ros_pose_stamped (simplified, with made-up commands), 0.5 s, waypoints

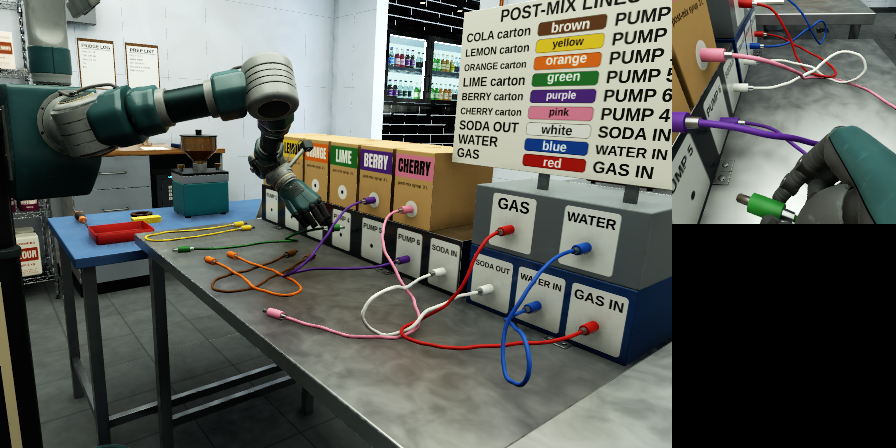R 541 -314 923, 54 -25 -80, -41 -91 1, 5, tips 17 32 124, 16 58 126, 7 45 63, -10 43 56, -22 42 51. Base. Camera -249 -1133 1195, 69 69 -23, 71 -70 3
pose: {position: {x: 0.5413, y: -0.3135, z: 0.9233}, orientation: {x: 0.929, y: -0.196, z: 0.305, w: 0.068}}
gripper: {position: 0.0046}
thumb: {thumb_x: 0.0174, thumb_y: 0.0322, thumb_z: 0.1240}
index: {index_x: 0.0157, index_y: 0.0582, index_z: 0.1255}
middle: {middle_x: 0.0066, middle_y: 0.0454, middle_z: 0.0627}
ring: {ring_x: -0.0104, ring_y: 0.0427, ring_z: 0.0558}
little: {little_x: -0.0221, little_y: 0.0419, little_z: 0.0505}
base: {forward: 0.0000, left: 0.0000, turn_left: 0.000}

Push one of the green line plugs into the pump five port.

pose: {position: {x: 0.5760, y: -0.3339, z: 0.8852}, orientation: {x: 0.947, y: -0.074, z: 0.310, w: 0.024}}
gripper: {position: 0.0000}
thumb: {thumb_x: 0.0182, thumb_y: 0.0573, thumb_z: 0.1140}
index: {index_x: 0.0198, index_y: 0.0342, index_z: 0.1145}
middle: {middle_x: 0.0066, middle_y: 0.0446, middle_z: 0.0627}
ring: {ring_x: -0.0106, ring_y: 0.0430, ring_z: 0.0557}
little: {little_x: -0.0217, little_y: 0.0419, little_z: 0.0505}
base: {forward: -0.0002, left: -0.0005, turn_left: 0.000}
